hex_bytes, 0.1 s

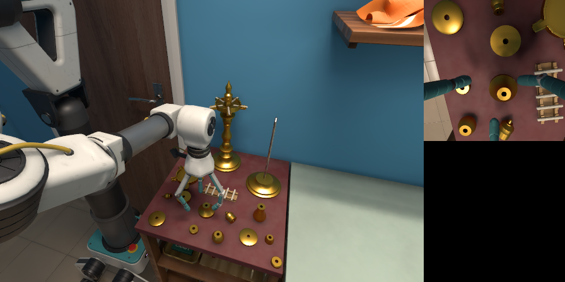R -39 571 443, -1 100 -1, 84 2 55, 78, tips 0 -45 200, 39 22 200, -39 22 200. Camera 638, 0 60 80, 100 1 0

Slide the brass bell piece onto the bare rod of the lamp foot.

8008008008008008008D9800800800800800800800800800
